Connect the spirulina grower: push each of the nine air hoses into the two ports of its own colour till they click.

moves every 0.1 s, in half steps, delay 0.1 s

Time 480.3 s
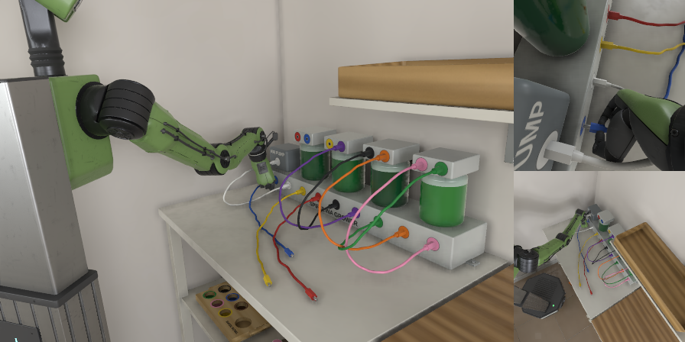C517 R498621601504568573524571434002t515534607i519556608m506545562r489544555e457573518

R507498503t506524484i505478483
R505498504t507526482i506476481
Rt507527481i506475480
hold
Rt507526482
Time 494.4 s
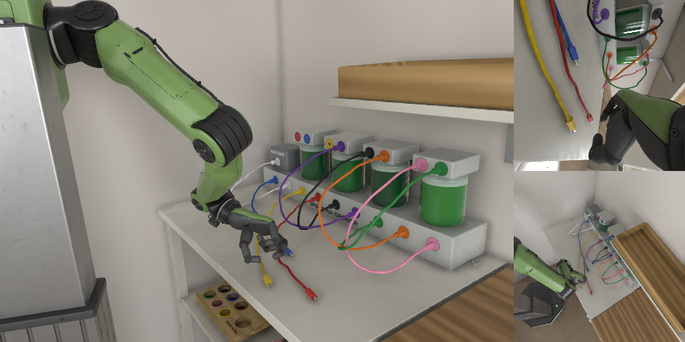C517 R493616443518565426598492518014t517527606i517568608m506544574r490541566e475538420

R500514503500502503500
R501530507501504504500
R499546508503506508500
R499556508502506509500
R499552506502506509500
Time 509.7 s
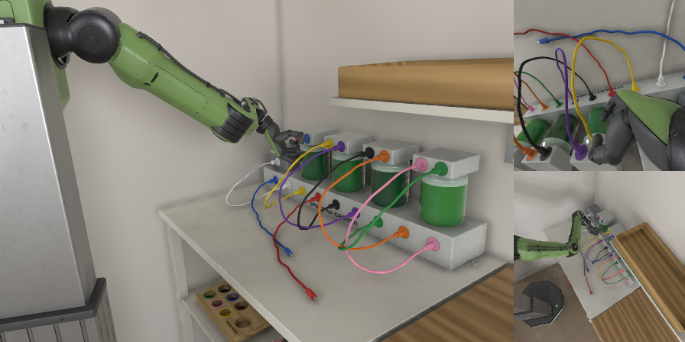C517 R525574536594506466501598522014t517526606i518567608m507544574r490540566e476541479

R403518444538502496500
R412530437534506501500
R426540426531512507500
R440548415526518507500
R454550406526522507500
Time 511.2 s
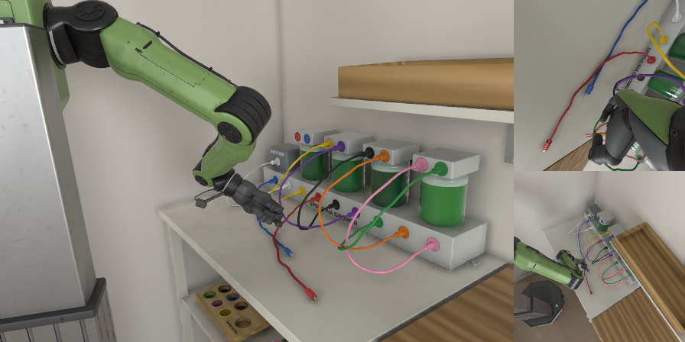C517 R501605463558535426556548567014t517526606i518567608m507544574r490540566e485530430

R542532401543544477500
R543528405544542475500
R542524414543540477500
R538518422541536478500
R532512437535530480500
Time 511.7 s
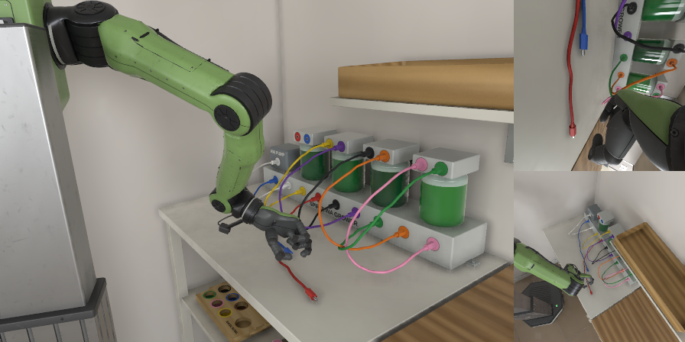C517 R512614437536553424587511548014t517526606i518567608m507544574r490540566e485524421

R524508453526522485500
R513504474514512492500
R504500492
hold
hold
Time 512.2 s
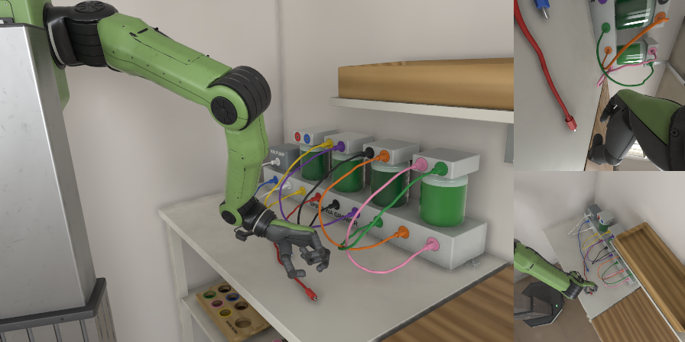C517 R517616427530564430594492533014t517526606i518567608m507544574r490540566e485521418

hold
hold
R500514503501502502500
R501530507501504504500
R499546511501506507500
R497556510502506509500
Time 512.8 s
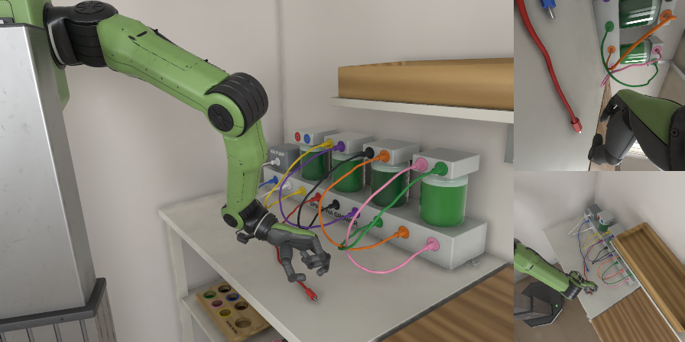C517 R517620428527565429595494532014t517526606i518567608m507544574r490540566e483524418

R498550507502506509500
R498538504501504507500
R497524502
R498512501t500504500i500496500
R500504500500500500500i500495500
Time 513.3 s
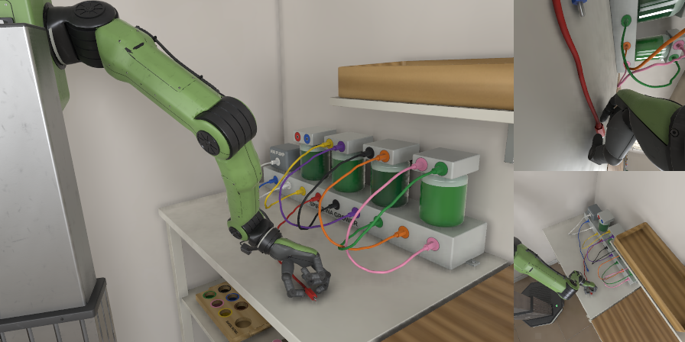C517 R516631429521567428596500528014t517526606i518567608m507544574r490540566e478534419

R500504500t500504500
Rt501503500i501495500
hold
Rt501502500i501495500
Rt500503500i500495500
hold
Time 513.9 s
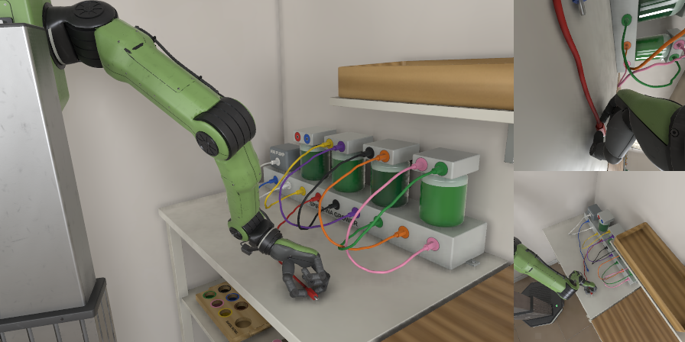C517 R516631429521567428596500527006t517531606i518562608m507544574r490540566e477534419

Rt500498500i500497500
Rt501504498i501494497m500500499r500500499
Rt502511494i503488493m500500497r500500497
Rt502517492i503484491
Rt502515493m500500497r500500497
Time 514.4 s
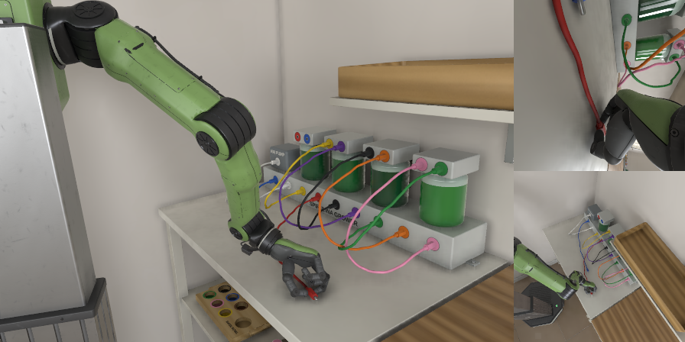C517 R516631429521567428596500527003t518534605i518560607m507544573r490540564e477534419

R497504502501500502500m500500497r500500497
Rt502514493i500484492m500500497
Ri500484491m500500497r500501497
Rm500500497r500501497
hold
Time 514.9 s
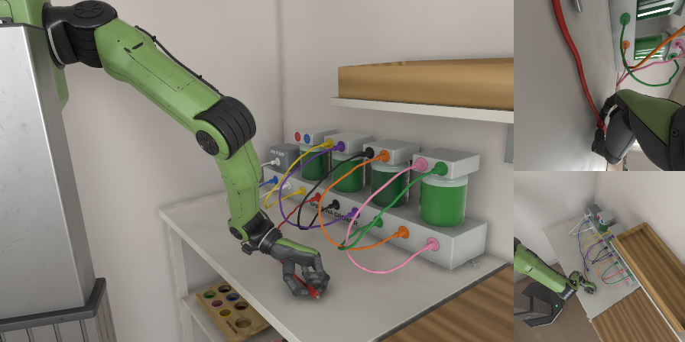C517 R516631429521567429596499527001t517536605i521560607m507544568r490540560e477534419

Rt503514491m500500497r500501498
hold
hold
Rm500501498r500501499
hold
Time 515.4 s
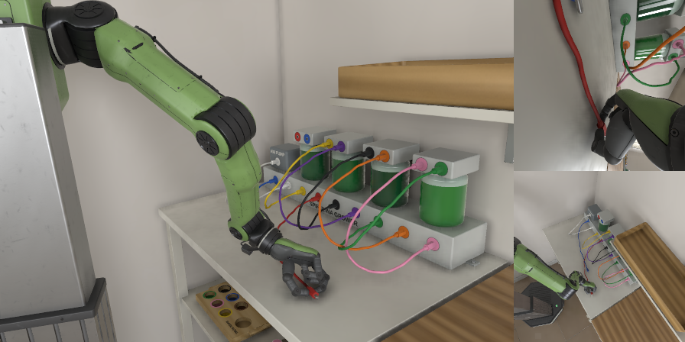C517 R516631429521567429596499527001t517535605i520560607m507544564r490542557e477534419

hold
R497492502500498500500
R497476505499494498500t504521487i503478486
R500454513493490495500t504520487i502479486
R497440528491486495500t503516491i502483490m500501499r500501499
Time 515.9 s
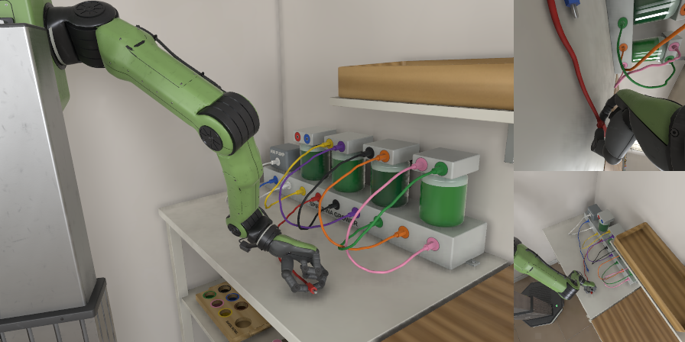C517 R516627430523566429595499530001t519536605i519559608m507545563r490543556e479532418

R493432546483478495500t501511494i502487493r500501498
R490430561478474497500t500510495i502489494r500501499
R486432572472472499500t501513493i503486491
R480434574466472502500t501515491i504484489m500500501r500500501
R471440573462472504500t501518490i504482488
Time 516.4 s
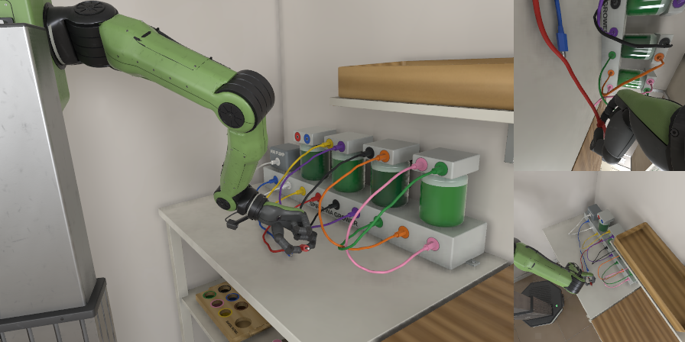C517 R514609444541552425587504550001t520536605i518559608m507546562r490544555e486523424

R466446573461474508500t502520488i505480486r500499501
R459456578461476512500t502522486i505478484
R455466581464476518500t502520487i505479485
R453478585467476523500t501516491i504483489m500500499r500501499
R455488589471476525500t500512494i503486492m500500498r500501498
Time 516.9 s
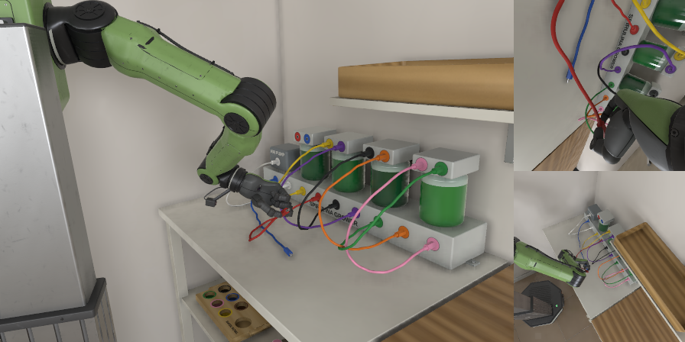C517 R504596465555531422571533563001t520536605i518559608m507546563r490543556e488527433

R456494590474476525500t499508496i502489494
R458496592475476527500t499509495i502488493m500499500r500499500
R459498593478474527500t500512493i503486491
R459498593478474527500t501515491i504484489m500500501r500500501
R462496594480474526500t501518490i504482487m500500501
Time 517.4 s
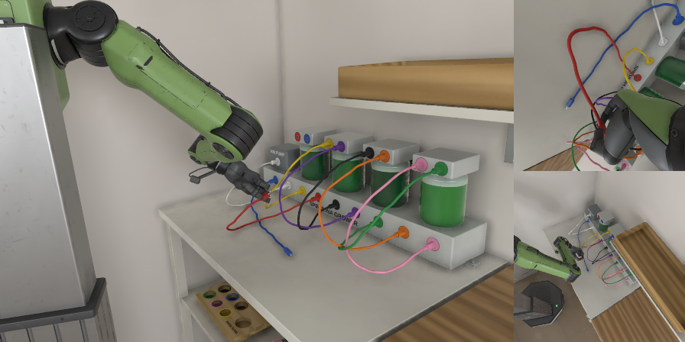C517 R494595487563529428547559565001t519535605i518558608m507545561r490543555e480541444

R465496594480472526500t502520488i505480485
R467496594481472525500t502522486i505478483
R471494596483472524500
R480490597483470521500
R487488597484470518500
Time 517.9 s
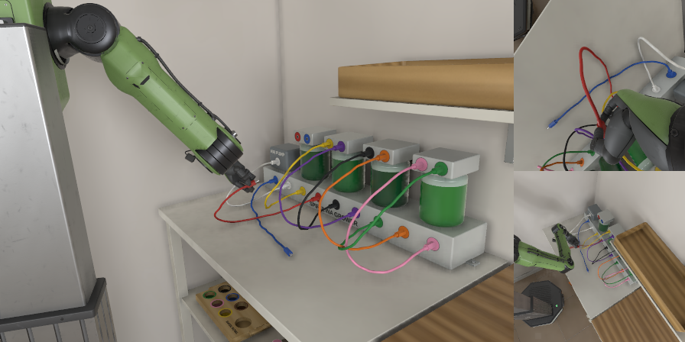C517 R485593516574533441512579560001t520536605i519559608m507545562r490544555e469553460

R497484596485470517500
R506480595486470514500
R517480593489470511500
R528478590489472509500
R540474583489472506500
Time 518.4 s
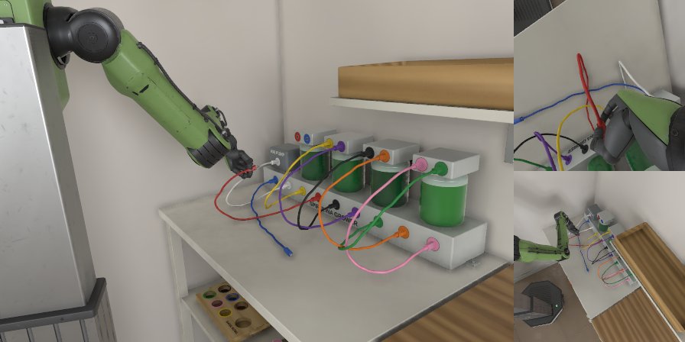C517 R487589542583536457487587548000t520536605i519559608m507545562r490544555e460554480

R549470579492474503500
R557466572496476501500
R562462566499478498500
R567460559500482497500t501520488
R569460552500484497500
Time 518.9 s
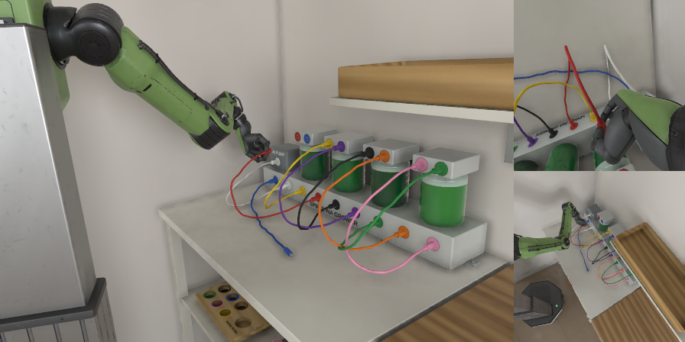C517 R502580562590536474476589539000t519537604i519559607m507545562r490544555e460546496

R566468545502488499500
R557478537503492500500
R544488527501494502500
R529496518501496502500
R513500510t502518489i505479484
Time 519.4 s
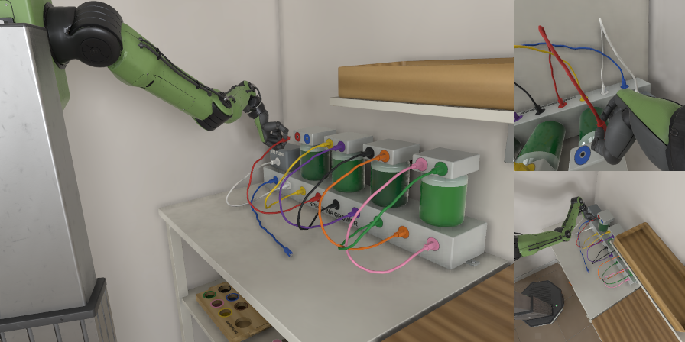C517 R518574572591536481473589537000t518537604i519559607m507545562r490544555e462536505

Rt501514492i504482487m500501499
Rt500510495i503485490m500501498r500501499
Rt499507498i502489493m500501499
hold
Rt501508497m500499501r500499500
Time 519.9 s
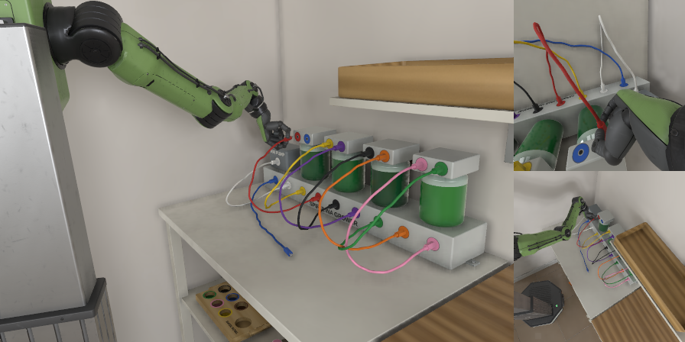C517 R519574573591536482472588538002t517535605i518558607m507546561r490544555e462534507

R504500502501504502500
R515500503505514506500
R521500504507518509500
R515500503503512508500
R508500504
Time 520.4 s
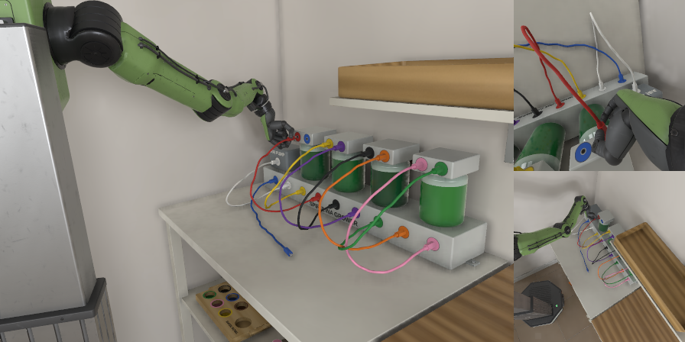C517 R521574573588541475472586543002t517535605i518558607m507545562r490543555e461530510

R505498503501500502500
R505498503503500500500
R507498505503500500500
Rt501510496m500500501r500500501
R504498505t502512494i503488492
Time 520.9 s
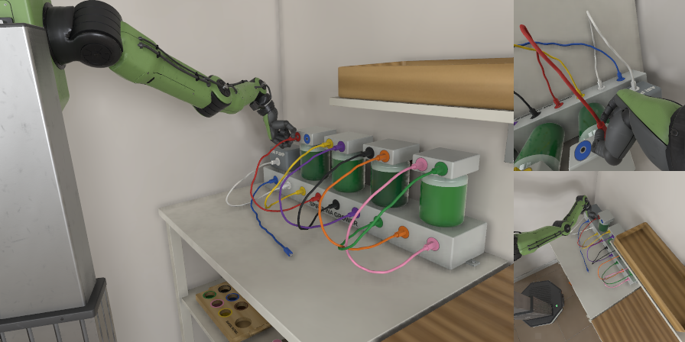C517 R523574573587543475471585545002t517535605i518558607m507545562r490543555e461528512

Rt502515493i503485491
Rt502517491i504483489
Rt502519489i504481487
Rt503521488i505479485
Rt503522487i505479484
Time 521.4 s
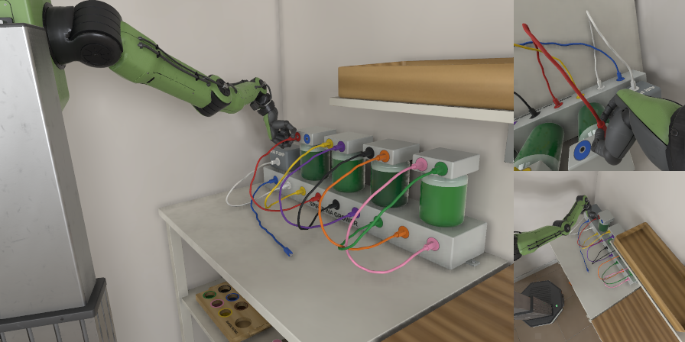C517 R523574574587543475471585545001t518536605i519558607m507545563r490543556e461527512

hold
Rt502519490i504481487
R504498505501500502500t502515492i504483489
Rt501513494i503485491
R502496506503500500500t501511495i502487492
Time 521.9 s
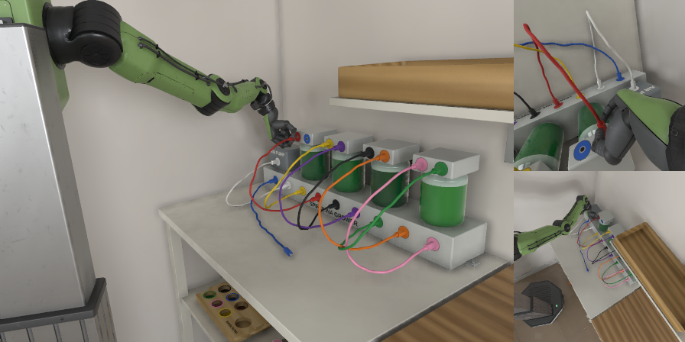C517 R523574574587543475470584545001t518536605i519558607m507545563r490543556e461527513

R501496507i503488493
Rt501510496
Ri497489493
Rt500509496i496490493
hold
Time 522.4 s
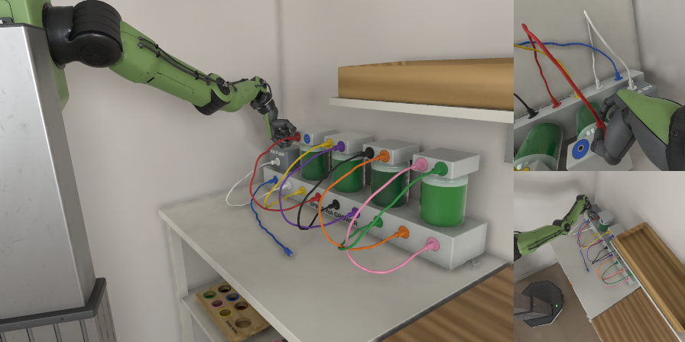C517 R523574574587544476471584545001t518535605i519558607m507545563r490543556e461526513

R505498503t501512495i503487492
R509498505503500500500t502520489i504481486m500500501r500500501
R512500509504500502500t503522487i505479484
R513498510t503523487i506477483
R515498509504498502500i505477483m500500499r500500499
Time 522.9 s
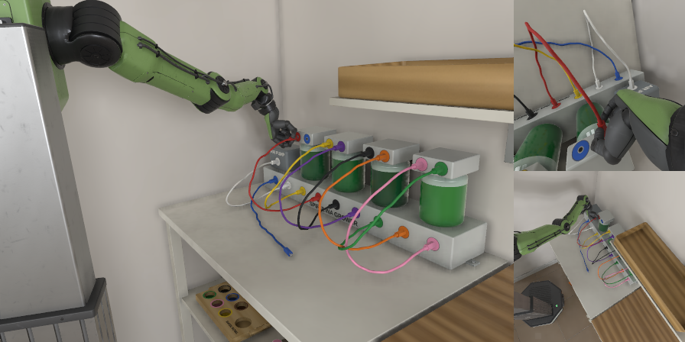C517 R524574575586545476470583546000t519536604i519558607m507545563r490543556e461525514

R515498509t502522488
R512496509503500500500t502522486i505477484
R507496505502500499500
R501498502499500498500
R500498500
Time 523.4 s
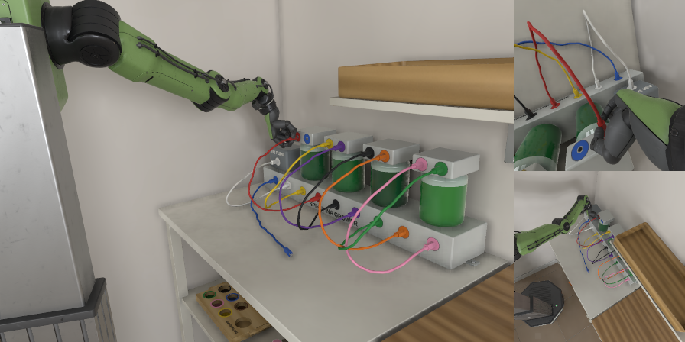C517 R524574575586545476470583546000t520537604i519558607m507545562r490543555e461525514

hold
R501498502
hold
R500500500500500500500
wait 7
Rt502521486i505477484
Rt501511495i502488494
Rt500499500i500499500
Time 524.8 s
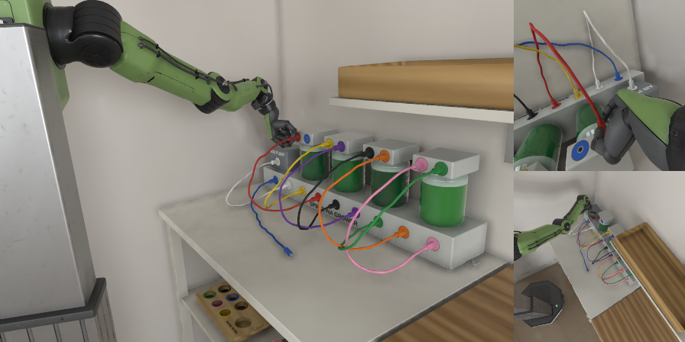C517 R524574575586544475470584546000t519537604i519558607m507545562r490543555e461525514

Rt500498500i500501500
Rt500498500i500502500
Rt500497499i500503499
Rt500497500
hold
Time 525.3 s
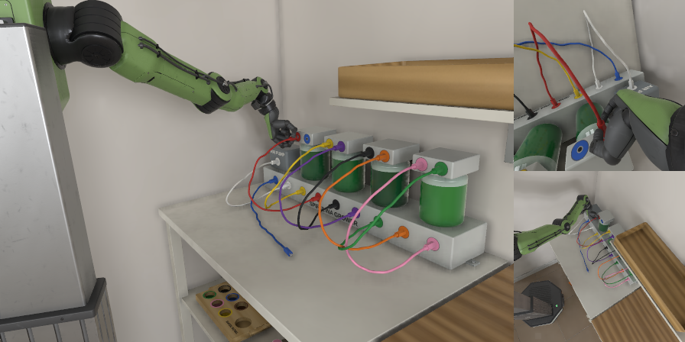C517 R524574575586544476470584546005t519533604i518562607m507545562r490543555e461525514

Ri500501501m500499503r500499502
R492500496499500498500t499499501m500498507r500499505
R479498493498500497500i500501500m500498507r500499506
R474500490496500498500t499499501m500500506r500499505
R477500490496500498500t499499501m500501505r500499505
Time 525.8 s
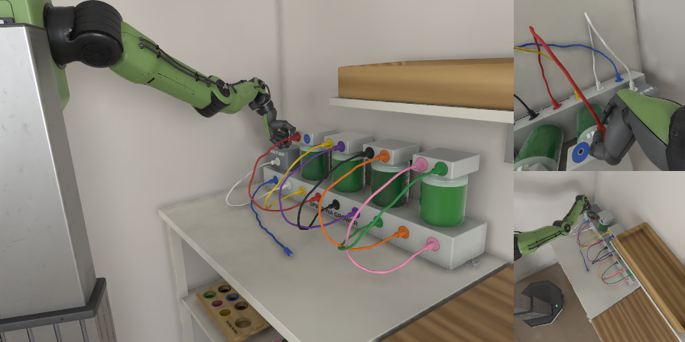C517 R521574574587543475471585545007t518531605i518563608m507543569r490542561e461528512

R484500492r500499504
Rr500499503
Rm500500501
hold
Rt500501500
Rt500505500i500496500
R500500500
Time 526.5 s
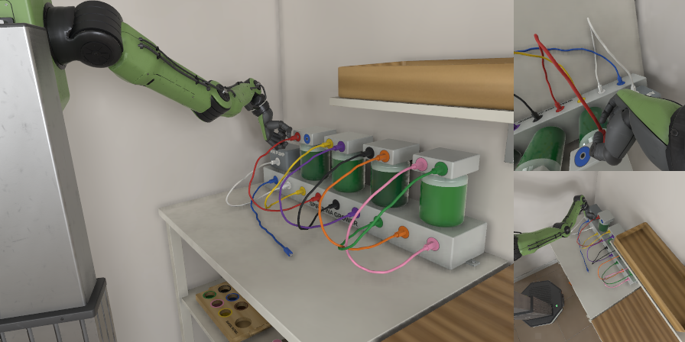C517 R519574573587542474472586543009t518530606i518564607m507544574r490540566e461531510

R503500500i500496500
R503500500502500499500t500502500i500496500
Ri501496500
Rt500502500i501495500
R501500502t500497500i501495500
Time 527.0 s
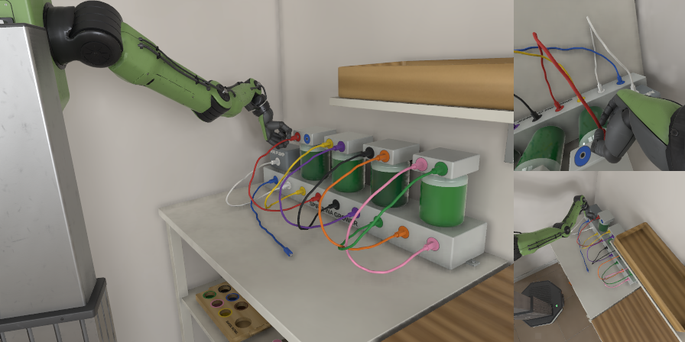C517 R519574573587542475472585544000t518535606i518558608m507544574r490540566e461531510

R501500502i500498500
R505498503501500502500t500502499i500498499
R512496509t500507497i500496497m500500497r500500497
R515496509504500502500t501509496i501494496
R519496511m500500497r500500497
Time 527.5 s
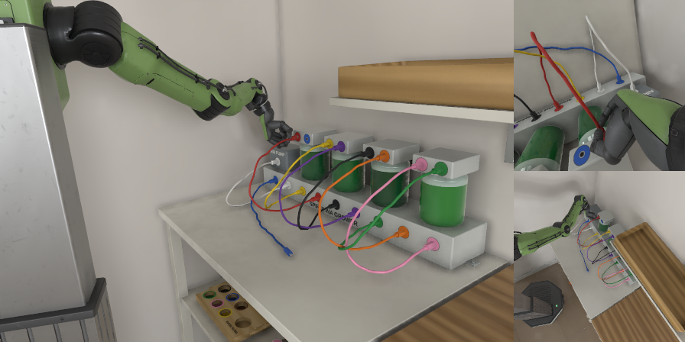C517 R520574574587543475471585544000t519535606i519555608m507544573r490540565e461529511

R524498511504500502500m500500497r500500497
R528498513504500502500t499508497m500500497
R530500512506500501500m500500497r500500497
R528498513506500501500
R531498514506500501500m500500497r500501497
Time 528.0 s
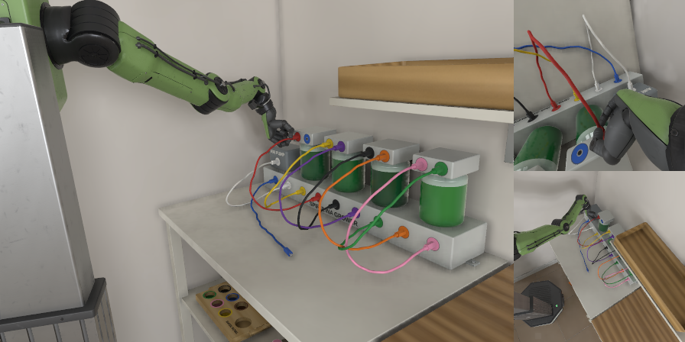C517 R521574575586545475470583546000t520535605i519555606m507544568r490540560e460526514

hold
Rm500500497r500501498
hold
Rm500501498r500501499
R520498510502500499500
R507498502498500497500
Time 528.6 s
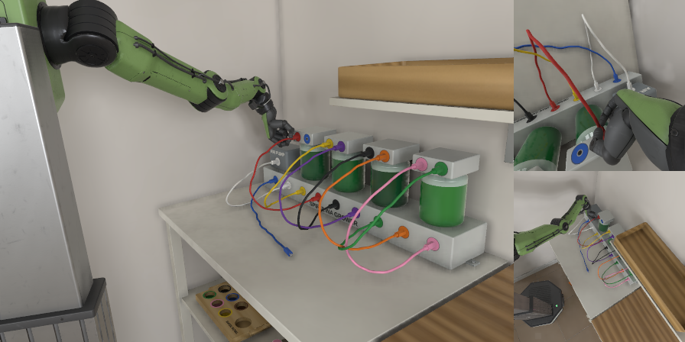C517 R521574575586545476470583547000t520535605i519555606m507544564r490542557e460525514

R499498498496500498500
R493498495496500498500
R492498493
hold
R498500497t500506497i501495497r500501499
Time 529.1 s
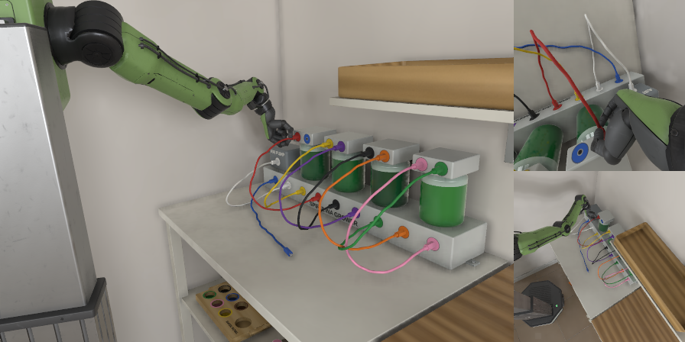C517 R521574574587543475471585545000t518535606i519555607m507545563r490542556e461529512

R500500500i501494497
R501500502t501505498i501496498m500500501r500500501
Rt501499500i500503499m500499505r500498505
R501500502t500493500i499510500m499499509r500496507
Rt500491501i498512500m499501507r500498507
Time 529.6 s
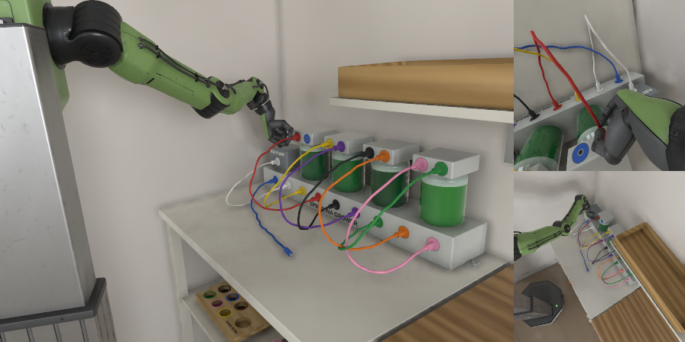C517 R521574574587543475471585545000t518535606i519555607m507544565r490542558e461528512

R500500500t500492502m500500506r500500506
Rt499496500m500500502
Rt500499499m500500502r500500502
Rm500500501
R495496504
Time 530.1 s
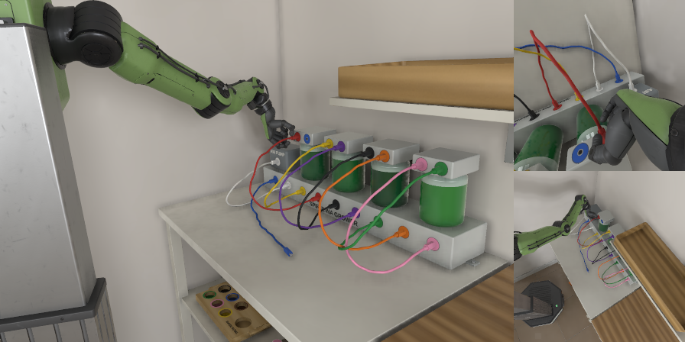C517 R521574574587543475471585545014t517526607i517567608m506544573r490540566e461528512

R486490508503500500500
R473486511
R462486507501502502500
R448490495500508503500
R434500478498514501500
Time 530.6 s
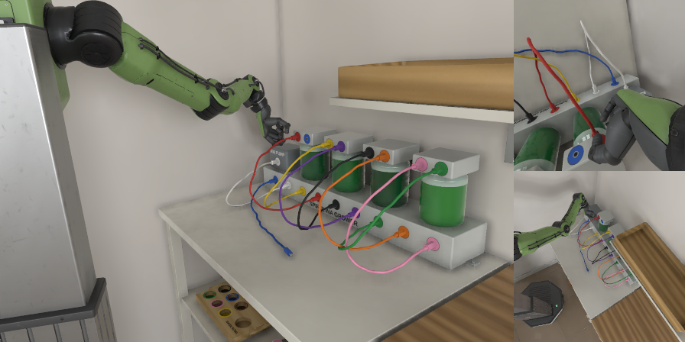C517 R516571576586544476471584546014t517527606i517568608m506544574r490540566e459530512

R421508458500518500500
R413512444503522498500
R408512438509524495500
R408510438515522496500
R418516435518520496500
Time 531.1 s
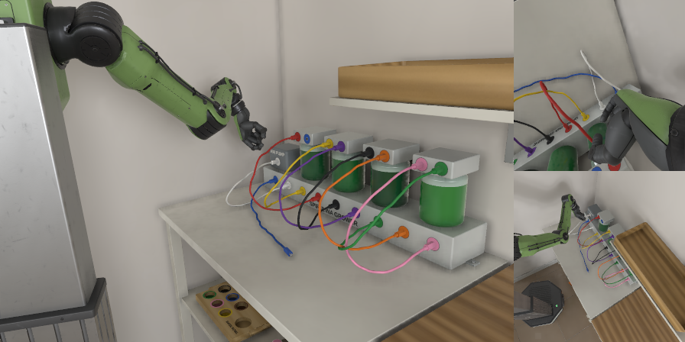C517 R495573565582544463479582553014t518527606i517568608m506544574r490540566e457543502

R436528431516520498500
R452544423512522499500
R467556416509524498500
R481562411505524496500
R488564407505526496500
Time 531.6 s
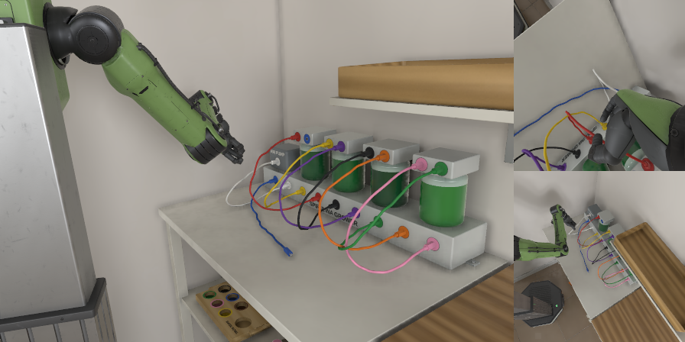C517 R478582546575547455493575566014t518527606i517568608m506544574r490540566e458554484

R497560406508528494500
R506558404511530491500
R515558402513534490500
R520556403514538489500
R522554401517542486500
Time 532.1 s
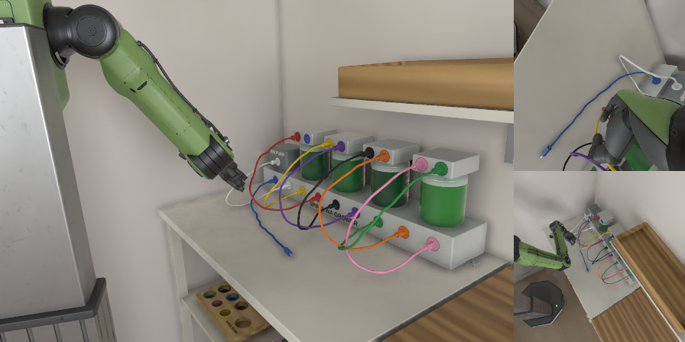C517 R478598519565547440516569571014t518527606i517568608m506544574r490540566e464557463

R522552401519542485500
R523550400520546484500
R526548401521548481500
R532542401521550478500
R537538405523550474500
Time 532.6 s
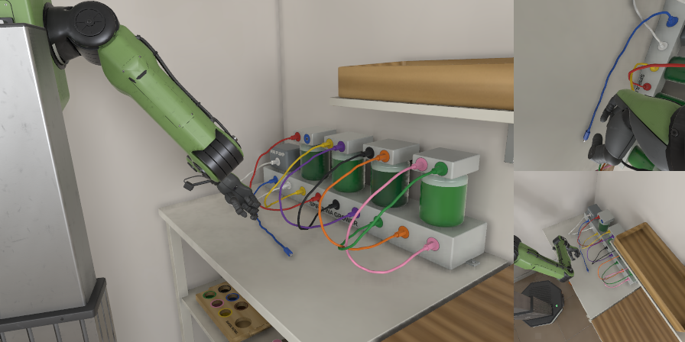C517 R484612492544551426553552567014t518527606i517568608m506544574r490540566e470552444

R542532411523550471500
R545528411524550469500
R545522419522546467500
R545516424521542466500
R540510438519536470500
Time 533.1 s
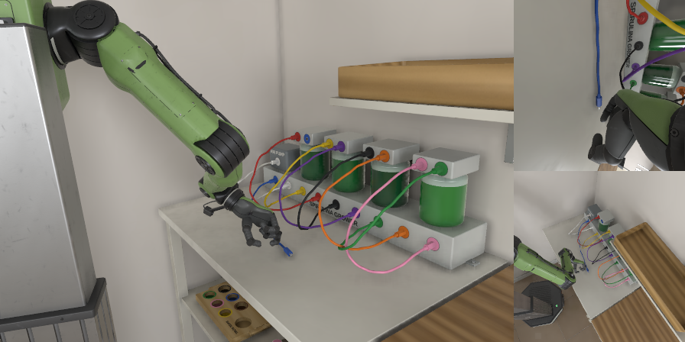C517 R494621468524558422588521542014t518527606i517568608m506544574r490540566e473547434

R531506452516526475500
R519502472510516484500
R509500488
hold
R501498502500500500500
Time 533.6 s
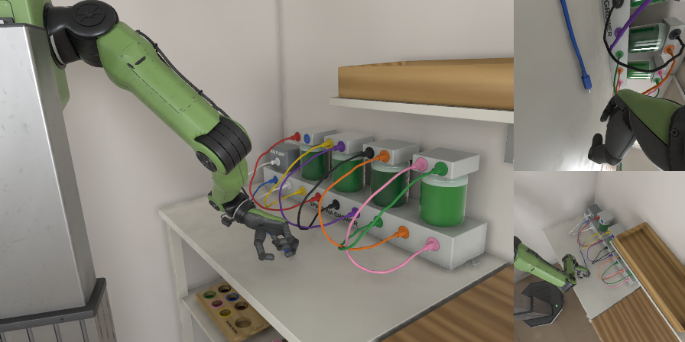C517 R501623457519564425597499524014t518527606i517568608m506544574r490540566e474544430

hold
B500500506
B500500521
B500500537
B500500545
R498498504 B500500539
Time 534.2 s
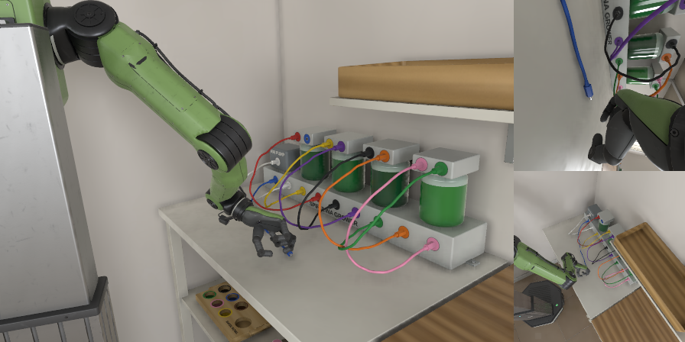C517 R500623464523564426596499529014t518527606i517568608m506544574r490540566e474544436

R498500501 B500500523
hold
R501500495
hold
hold
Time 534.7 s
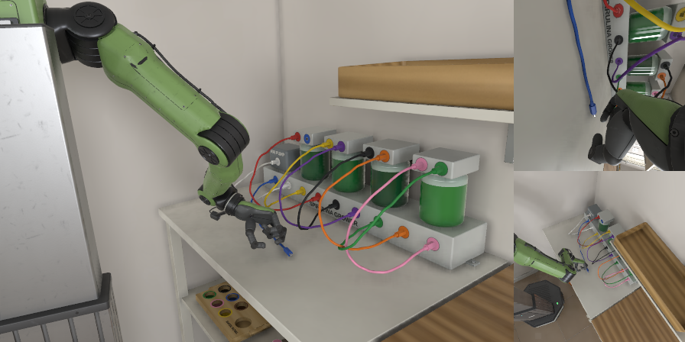C517 R496623473529563428593499536014t518527606i517568608m506544574r490540566e473544443

hold
hold
E487503
E461509
E429515
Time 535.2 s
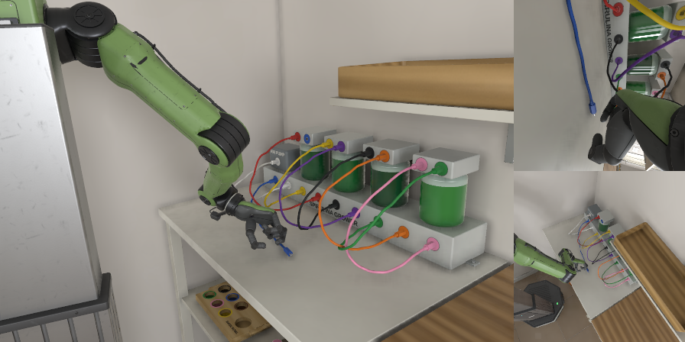C517 R496623473528564428593499536014t518527606i517568608m506544574r490540566e473544443

E407520
E405520
E425516
hold
hold
